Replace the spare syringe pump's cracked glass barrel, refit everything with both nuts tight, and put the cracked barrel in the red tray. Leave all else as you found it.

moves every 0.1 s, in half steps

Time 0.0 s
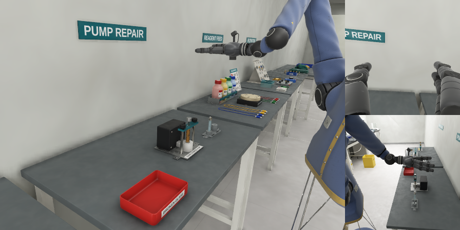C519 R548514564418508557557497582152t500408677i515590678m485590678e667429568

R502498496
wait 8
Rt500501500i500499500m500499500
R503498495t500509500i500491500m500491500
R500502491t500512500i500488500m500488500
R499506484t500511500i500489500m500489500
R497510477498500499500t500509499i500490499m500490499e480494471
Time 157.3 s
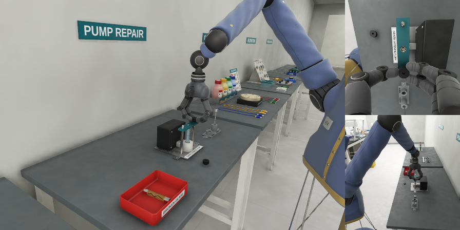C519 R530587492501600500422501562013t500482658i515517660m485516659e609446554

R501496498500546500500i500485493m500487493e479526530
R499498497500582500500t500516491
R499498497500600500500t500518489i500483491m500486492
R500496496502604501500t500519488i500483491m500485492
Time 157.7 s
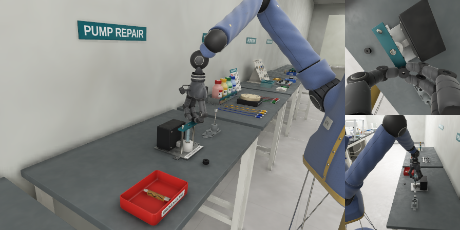C519 R530587492500600499469501595012t500482658i515517659m485515659e605452561

R499496497500606500500e478528523
R499498497500604500500
R498498499500604500500
R498496499500604500500e479530521
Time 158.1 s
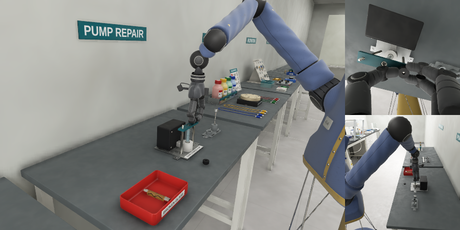C519 R529587492500600500544500590012t500482658i515517659m485515659e601457566

R498498499500604500500
R499498502500602500500e483528518
R499498502498604499500
R499498502498602499500e484528521
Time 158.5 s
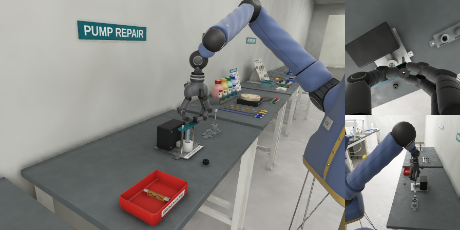C519 R529587492500600499593500536012t500482658i515517659m485515659e598463571

R501498503500600500500
R502498501501600498500
R501498503501600498500e485528517
R503498503500600500500
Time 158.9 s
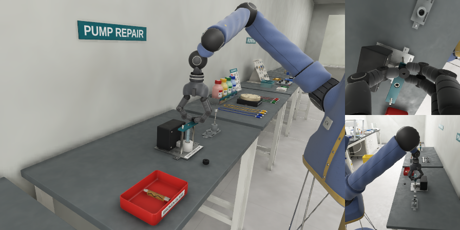C519 R529588492500600500593500464012t500482657i515517659m485515659e595468574

R504498502500598500500e490524517
R504498502500600500500
R504498502500598500500e488524516
R506498501500600500500
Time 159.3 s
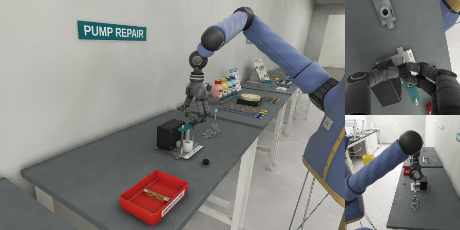C519 R529588493500600500546500411012t500482657i515517659m485515659e593473578

R506498501500598500500e489522515
R506498501500600500500
R507498499500600500500e490522513
R505498498500598500500
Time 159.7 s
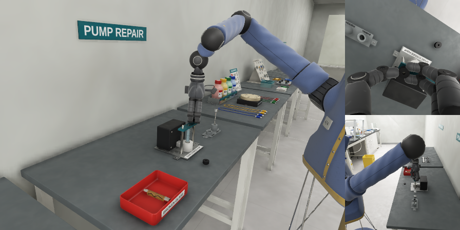C519 R529588493500600500475500403012t500482657i515517659m485515659e591477580

R505498498500600500500e490522508
R506498496500598500500
R506498496500600500500t500514492i500486493m500489494e490522508
R506498496500600500500t500505498i500495498m500496498
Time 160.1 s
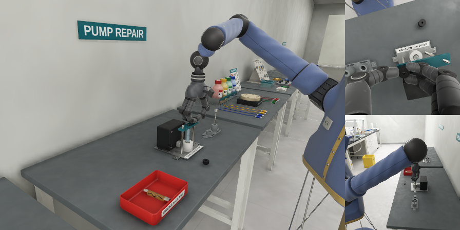C519 R530588493500600499417500444012t500482657i515517660m485515659e590481582

R504498495500598500500t500499500i500501500m500501500e489520506
R504498495500568500500t500498500i500501500m500502500e496506500
R503498497501532498500t500497500i500503500m500502500e503492495
R503496497t500496500i500504500m500503500e506484492
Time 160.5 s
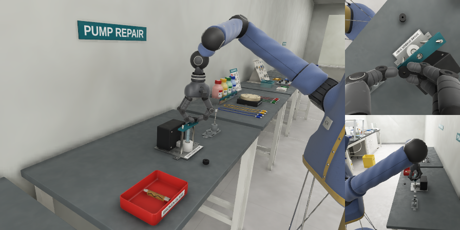C519 R530587493501600500402501482018t500479658i515520660m485519659e589482582

R502494496t500494501i500505500m500506500e510482493
R501494498499470502500t500496500i500505500m500507500e511482494
R502494501499432502500t500498500i500503500
R502496501500408500500i500501500m500502500e510484493
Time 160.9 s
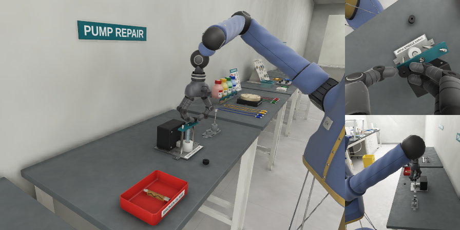C519 R530587493500600499409500459028t500475658i515525660m485525660e591478581

R500498500500402500500
R499498497500400500500t500500501e507482490
R498496499501400503500
R498496499501400503500e509480489
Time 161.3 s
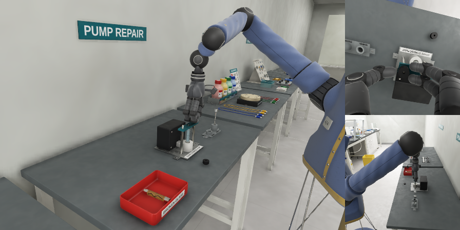C519 R530587493500600500458500409028t500474659i515525660m485525660e593473578

R500498500500402500500m500499501
R499496497500408500500e501498498
R499498497500408500500
R499498497500404500500
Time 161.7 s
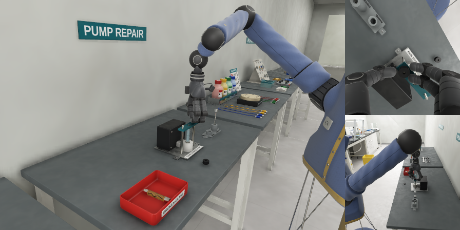C519 R529587493500600500535499406028t500474659i515525660m485524660e594471577

R500496496500402500500e509480486
R500496496500402500500
R500496496501400503500
R502498496499400502500e511480485
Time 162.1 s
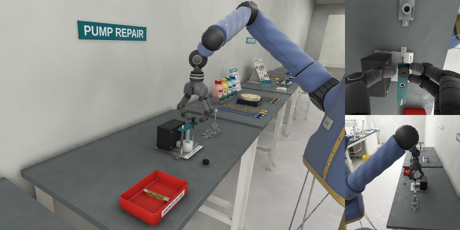C519 R529587492500600500588500453028t500474659i515525660m485524660e596467574

R502498496500402500500
R502496496500402500500
R501498494499400502500e511478481
R503498495499396502500
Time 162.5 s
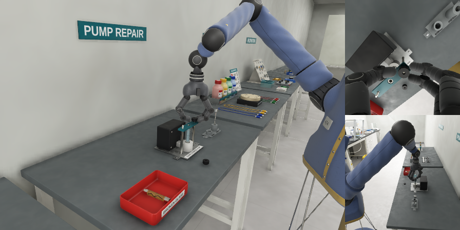C519 R529587492501600499599499515028t500474659i515525660m485524660e599461570

R504496495502396501500
R504498495502396501500e513478477
R503498497500398500500
R503496497500396500500e516478479
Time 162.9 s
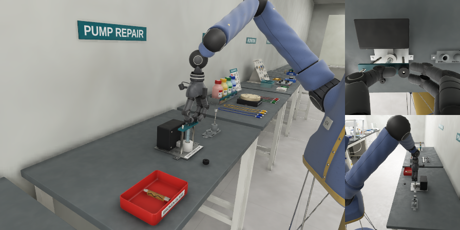C519 R529587492501600500554500584028t500474659i515525660m485524660e602456564

R503496497500398500500
R504496495500396500500e516476474
R505498498500394500500
R504498500500396500500e515476476
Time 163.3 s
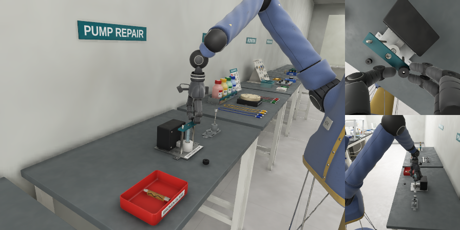C519 R530587491500600500490500599028t500474659i515525660m485524660e606450559

R504498500500396500500
R504498500500396500500
R504498500499408502500t500505500i500495500m500494500
R503500499499446502500
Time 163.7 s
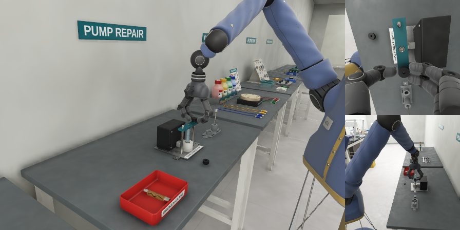C519 R530587492500600500423500563023t500476659i515523660m485522661e609446553

R503500499500482500500i500495500e492508507
R501500498t500503500i500495500m500494500
Rt500503500i500499500m500499500
Rt500499499m500499499
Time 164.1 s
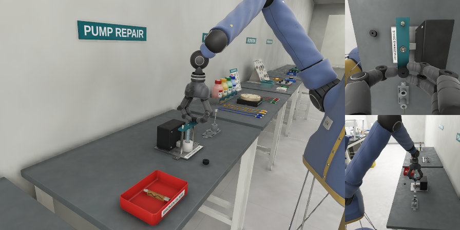C519 R530587492500600500421500561017t500479659i515519660m485517661e609446554

Rt500508495i500493497m500493496
Rt500515490i500486493m500486492
Rt500519487i500483490m500483490
R502496496500512500500t500518489i500485492m500485492e489514515
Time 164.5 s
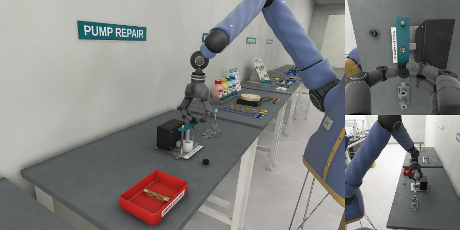C519 R530588492500600500422500562012t500481657i515517659m485515659e609447554

R502496496500550500500t500519489i500483492m500484492
R500496496500586500500
R500496496500602500500
R498496495500604500500m500485493
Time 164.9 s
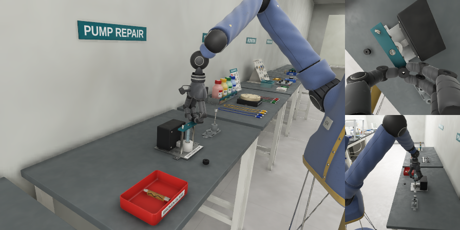C519 R530588492500600500471500596012t500482657i515517659m485514659e605452560

R497496497500604500500e479530526
R497496497500604500500
R498496499500602500500e480528524
R498496499500602500500
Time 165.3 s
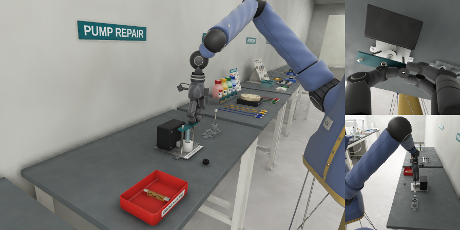C519 R529588492500600500545500589012t500481658i515517660m485514659e602457566

R498496499500604500500e481528522
R497498501500604500500
R497498501500604500500e482528520
R499496502500602500500
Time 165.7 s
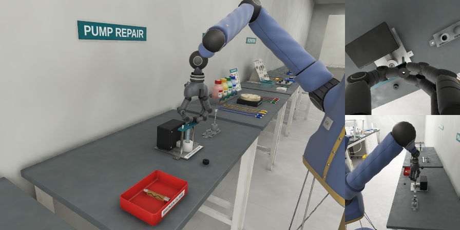C519 R529588492500600500594500534012t500482658i515517660m485514659e598463570

R499496502500602500500e486526520
R501498503500600500500
R501496503500598500500e486526520
R503496503500600500500
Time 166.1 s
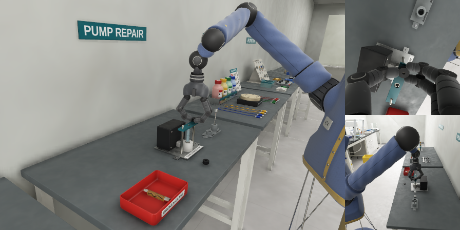C519 R529588492500600500593500463012t500482658i515517660m485514659e595468574

R503498503500600500500e489524519
R504496502500600500500
R505496503500600500500e490524517
R505498503500598500500
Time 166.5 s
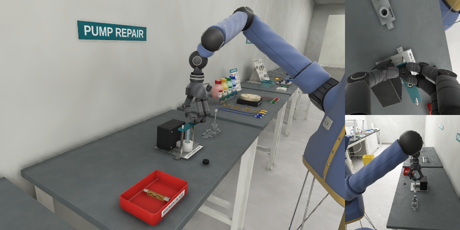C519 R529588493500600500544500410012t500482658i515517660m485515660e593473578

R506496501500598500500e489524515
R506496501500600500500i500483490
R507496499500600500500e490522513
R507496499500598500500
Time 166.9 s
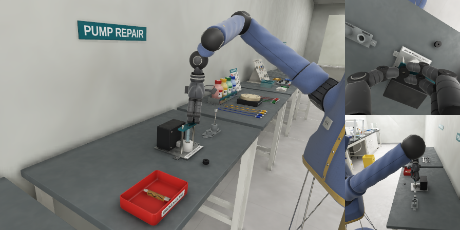C519 R529588493500600500474500404012t500482658i515517660m485515660e591477580

R508496497500600500500e490520508
R506496496500600500500
R506496496500598500500t500513492i500487493m500489494e490520507
R506496496500600500500t500504498i500496498m500496498
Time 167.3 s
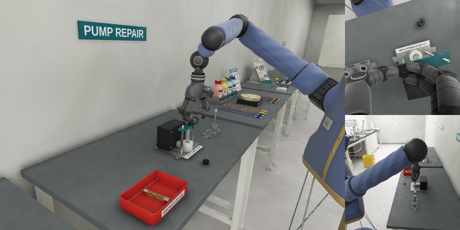C519 R530588493500600500416500445012t500482658i515517660m485515660e589481582

R506496496501596498500t500499500i500501500m500501500e489518504
R504496495501566498500t500498500i500502500m500502500e496504500
R504498495500530500500t500497500i500502500m500503500e503490495
R504496495t500496500i500503500m500504500e510482493
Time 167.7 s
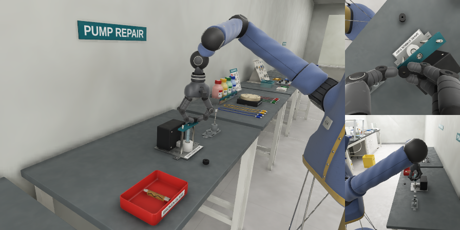C519 R530588493500600500402500482018t500479658i515520660m485518660e589482582

R503492497500496500500t500494500i500505500m500507500e512480492
R501492498500466500500t500496500i500506499m500507499e510482492
R500494500500428500500i500504499m500506499e510484493
R500496500500406500500i500501500m500502500
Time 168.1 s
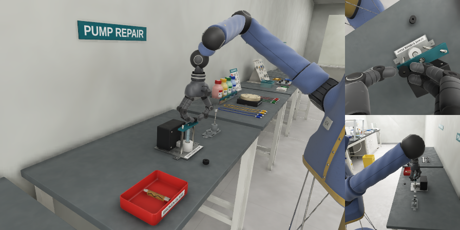C519 R530587493501600500413500450029t500474658i515526660m485526660e592477580

R500498500499402502500i500499500m500499500e508484493
R500498500499400502500t500500501
R500496500502402501500
R498498499502402501500e508482488
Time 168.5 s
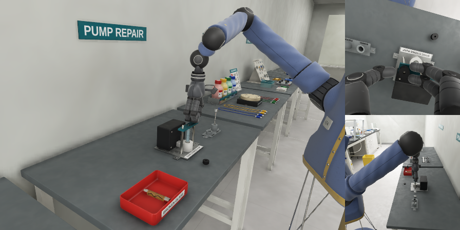C519 R530587493500600500460500408028t500474659i515525660m485524660e593473578

R499498497500404500500
R501496498500408500500e503498499
R499496497500408500500
R499498497500404500500
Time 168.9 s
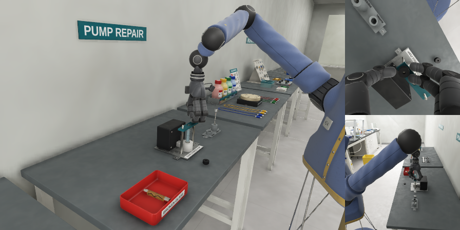C519 R529587493501600500528500404028t500474659i515525660m485524660e595471577

R500498496500400500500e509480486
R500498496499402502500
R500496496499402502500e511478485
R501496498500402500500
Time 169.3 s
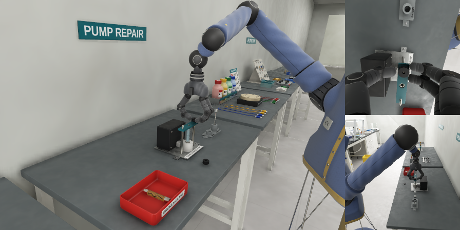C519 R529587493501600500589499455028t500474659i515525660m485524660e597466574

R502496496502400501500
R500498496499400502500e511478481
R501498494499398502500
R503496495500396500500
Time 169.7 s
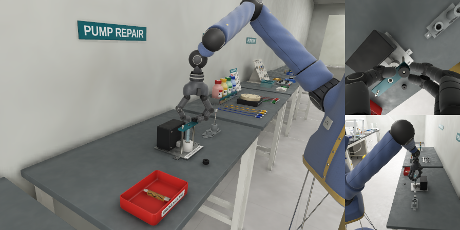C519 R529587492500600500596500526028t500474659i515525660m485524660e600461569

R504496495502398501500e512478479
R504498495500396500500
R503496497500396500500e515476478
R503496497500396500500
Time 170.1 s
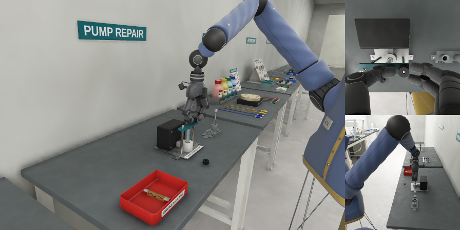C519 R529587492501600500552500585028t500474659i515525660m485524660e602456564

R505498498499394502500e515476476
R505498498499396502500
R505496498500396500500
R505496498500396500500e515478472
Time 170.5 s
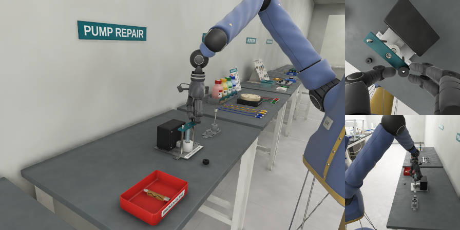C519 R530587491500600500479500598028t500474659i515525660m485524660e606450559

R504498500500396500500
R503498499500396500500
R503500499500412500500t500505499i500495500m500496500
R503502499500452500500
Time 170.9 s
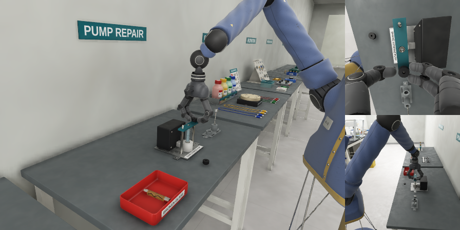C519 R530587492501600500423501563024t500476659i515523660m485523660e609446553

R503502499499484502500t500504500m500496501e493510510
Rt500503500i500495500m500496500
Ri500499500m500495500
Rt500498500i500501500m500495500
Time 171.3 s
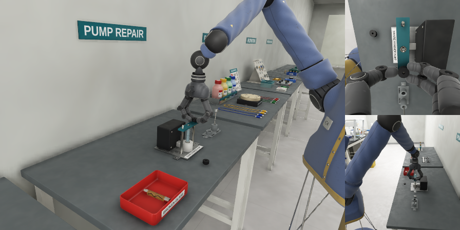C519 R530588492500600500421500561017t500479659i515520660m485518660e609446554

Rt500500499i500499499m500499499
Rt500508495i500491496m500493496
Rt500516491i500486493m500487492
R502498496500516500500t500520488i500482491m500483490e486516516
R502496496500554500500t500516491i500486493m500486493
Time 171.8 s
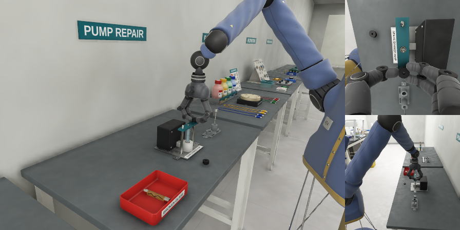C519 R530588492500600500422500562013t500481657i515517659m485517659e608447555

R499496497500588500500t500513493i500488495m500487494
R499496497500602500500
R499496497500604500500t500516491i500486494m500485493
R499496497500604500500t500518489i500484492m500484492
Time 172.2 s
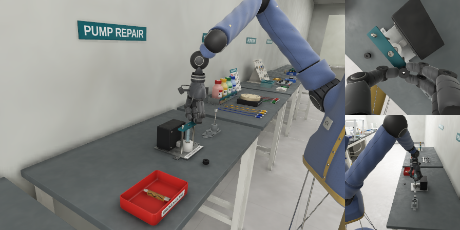C519 R530588491500600500473500596013t500482657i515517659m485516659e604453562

R499496497500606500500e478528523
R498496499500604500500
R498496499500604500500
R500496500500604500500e481528522
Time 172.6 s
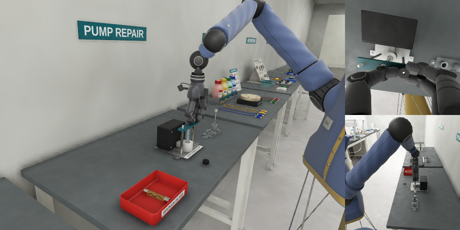C519 R529588492500600500547500588012t500482657i515516659m485516659e600459567

R500496500500604500500
R500496500500602500500e485526519
R502496501500602500500
R502496501500600500500e485526517
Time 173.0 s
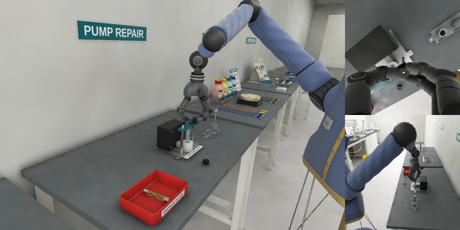C519 R529588492500600500597500523012t500482657i515516659m485516659e598464572

R502496501498600499500
R502496501500598500500e487526518
R504496502500600500500
R504496502500598500500e487522514
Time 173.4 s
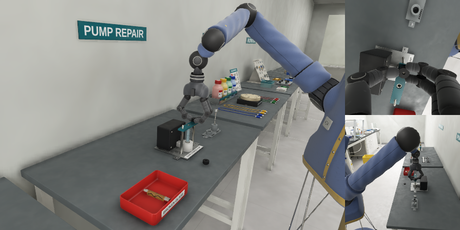C519 R529588493500600500588500452012t500482657i515516659m485516659e595469575

R504496502500598500500
R504496500500600500500e487524514
R504496500500600500500
R504496500500600500500e490524513
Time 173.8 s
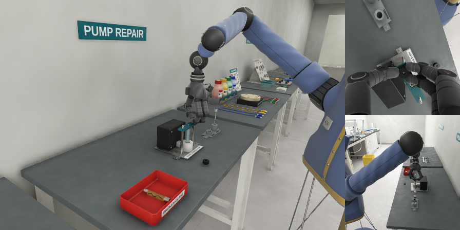C519 R529588493500600500534500406012t500482657i515516659m485516660e593474579

R504496500500598500500
R505496498500600500500e491520511
R505496498500600500500
R505496498500598500500e489520510
